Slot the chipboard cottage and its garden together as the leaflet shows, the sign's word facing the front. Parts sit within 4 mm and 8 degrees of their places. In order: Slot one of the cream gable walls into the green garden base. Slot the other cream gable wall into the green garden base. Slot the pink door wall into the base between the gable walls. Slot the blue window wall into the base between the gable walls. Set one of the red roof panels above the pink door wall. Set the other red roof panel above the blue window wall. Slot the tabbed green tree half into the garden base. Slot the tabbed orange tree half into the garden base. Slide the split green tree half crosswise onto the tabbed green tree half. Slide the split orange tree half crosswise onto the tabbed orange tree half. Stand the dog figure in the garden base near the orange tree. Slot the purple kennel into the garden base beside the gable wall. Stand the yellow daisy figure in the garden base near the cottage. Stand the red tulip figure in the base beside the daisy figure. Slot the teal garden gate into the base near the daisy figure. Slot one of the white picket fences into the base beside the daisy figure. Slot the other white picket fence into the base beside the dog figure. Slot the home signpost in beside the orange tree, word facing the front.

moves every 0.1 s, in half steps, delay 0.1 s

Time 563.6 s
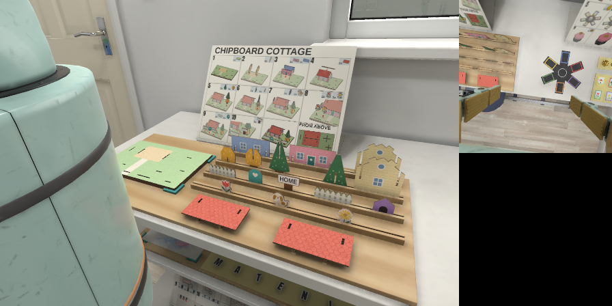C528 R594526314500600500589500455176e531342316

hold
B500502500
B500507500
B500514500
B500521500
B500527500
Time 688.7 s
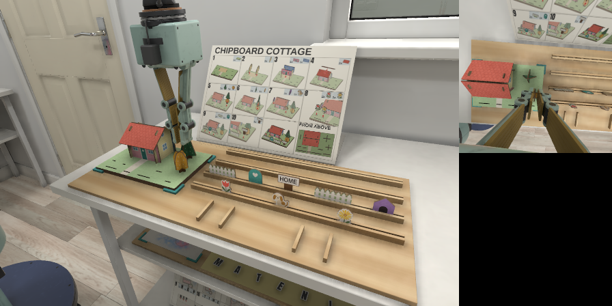C528 R466567402501600499586499449010e397384396

R539474469500538500500
R546496463499538502500
R550506460499538502500
R550514460500538500500
R550518460501538498500
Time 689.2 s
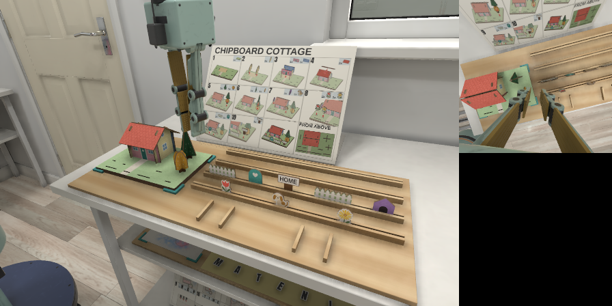C528 R474558395500600500565500424028e398385391

R550518460499536497500
R547520461499536497500
R546522463499538497500
R547522461499538497500
R549522462499538497500
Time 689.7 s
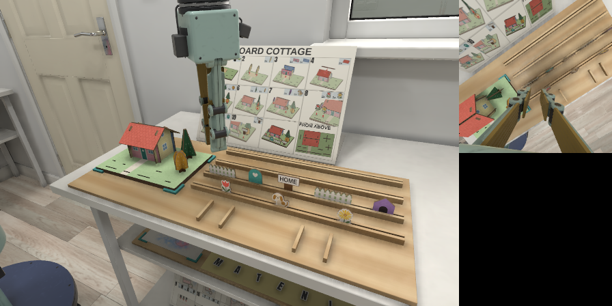C528 R488563384499600501532501405028e408393385

R547522461499536497500
R548520464499536497500
R548520464499538497500
R549520462499538497500
R547522461499536497500
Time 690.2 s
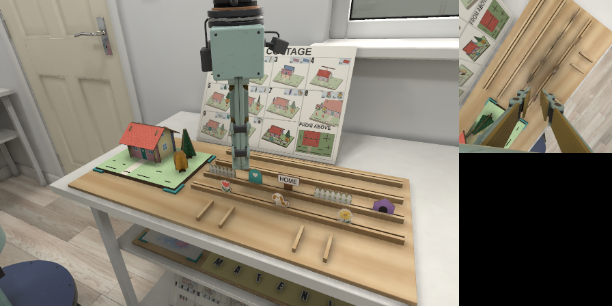C528 R501568374499600501497501400028e417402379

R549520462499536497500
R546518463499536497500
R548516464499534497500
R547514466499530497500
R539510471499520497500
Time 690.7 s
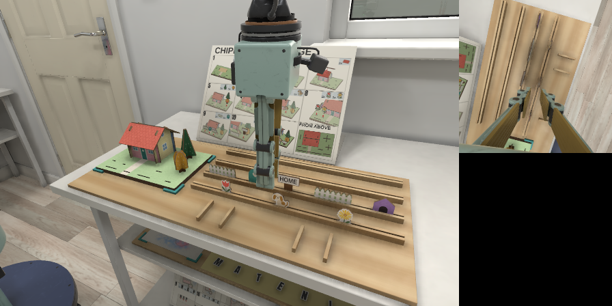C528 R514573364499600501464501407028e425412372

R528506480499510497500
R515502489
hold
hold
hold
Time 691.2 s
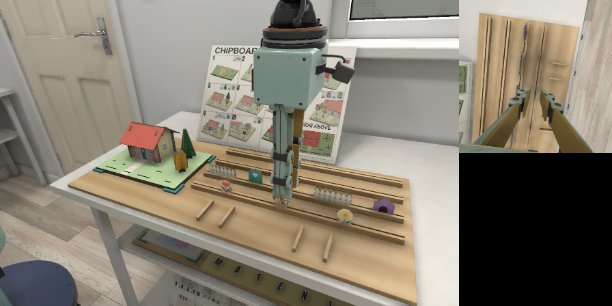C528 R520575359499600501455501411028e429417370

hold
hold
hold
R500510500
R500522500
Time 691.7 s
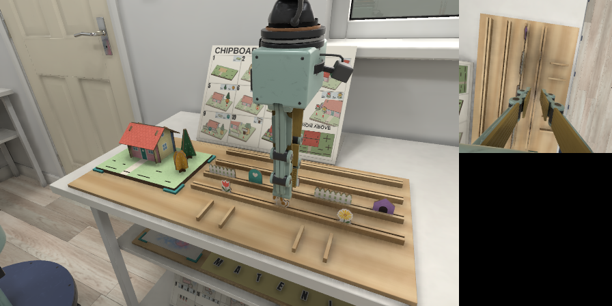C528 R520575359500600501455501411028e429417370

R500534500
R498538499
R500530500
R500520500
hold
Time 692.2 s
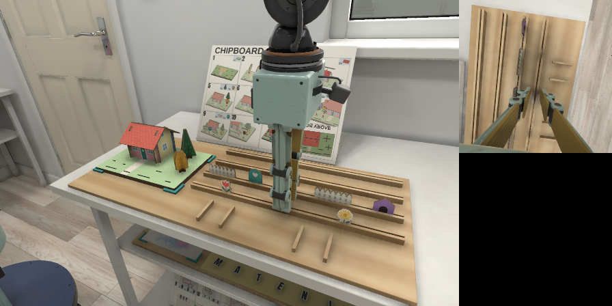C528 R520583359499600501455501411028e432421369

hold
hold
R500500500498500499472
hold
hold
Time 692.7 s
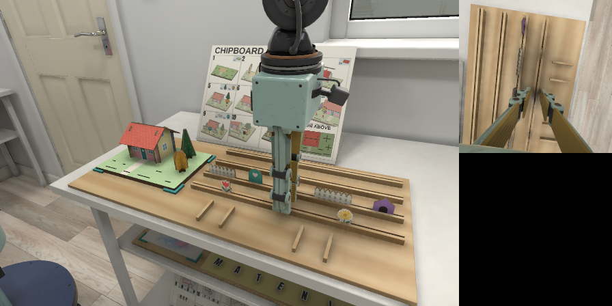C528 R520583359500600500455500411027e432421370

hold
hold
hold
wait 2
R500488500
R497472501
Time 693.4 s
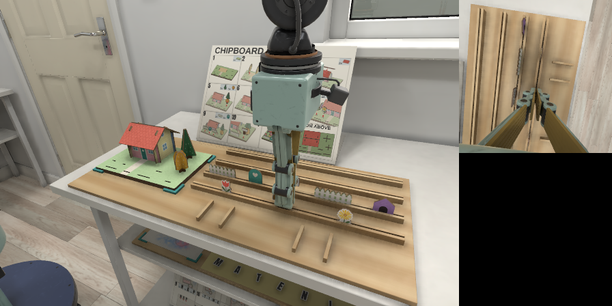C528 R520583359500600500455500411002e432421370

R484446506
R470430515
R446426525
R426438531
R410452533
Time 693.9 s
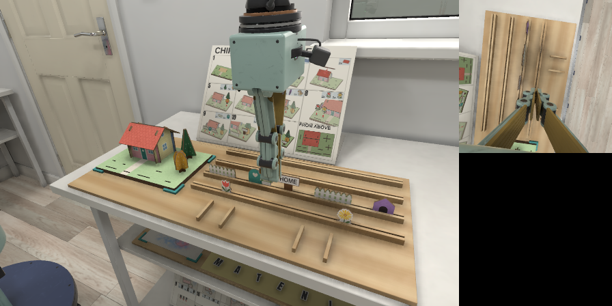C528 R512568363502600500455501411002e423409372

R403460534
R398470535
R399474533
R397482532
R395484531
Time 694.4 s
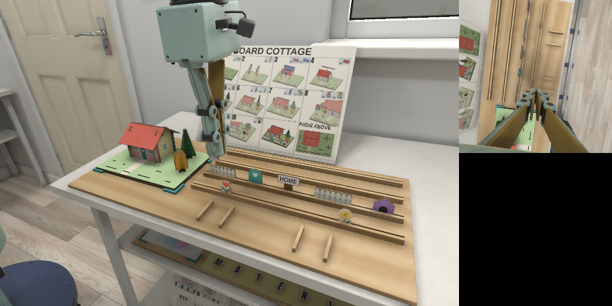C528 R486559372502600500455501411002e404390378

R394490533
R395494536
R401506543
R409518550
R434540563
